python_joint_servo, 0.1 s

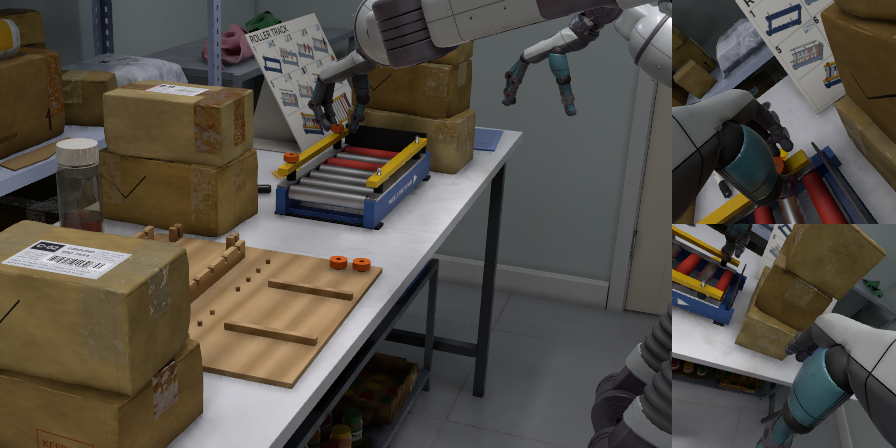R joints -19 22 52 138 44 -81 5, 304 -564 166, 0 0 -100, 94 -34 0, 119, tips 21 -14 152, 30 130 154, 6 130 155. L joints 86 -18 -91 57 34 -71 75, 703 -428 113, 0 0 -100, -98 17 0, 33, tips 22 -31 153, 34 -84 154, 9 -86 154. Torso joints 514. Base. Camera 145 1513 617, 26 -90 -34, -96 -29 3
right.servo_j([-0.326, 0.391, 0.912, 2.402, 0.772, -1.410, 0.094])
right.gripper.move(0.119)
right.move_thumb(0.021, -0.014, 0.152)
right.move_index(0.030, 0.130, 0.154)
right.move_middle(0.006, 0.130, 0.155)
left.servo_j([1.507, -0.309, -1.594, 0.998, 0.591, -1.233, 1.304])
left.gripper.move(0.033)
left.move_thumb(0.022, -0.031, 0.153)
left.move_index(0.034, -0.084, 0.154)
left.move_middle(0.009, -0.086, 0.154)
torso.move(0.514)
base.move(0.000, 0.000, 0.000)

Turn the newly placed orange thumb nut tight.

right.servo_j([-0.325, 0.391, 0.914, 2.403, 0.774, -1.410, 0.095])
left.servo_j([1.505, -0.309, -1.588, 0.997, 0.567, -1.304, 1.403])
left.move_thumb(0.021, -0.031, 0.153)
left.move_index(0.034, -0.085, 0.154)
left.move_middle(0.009, -0.085, 0.154)
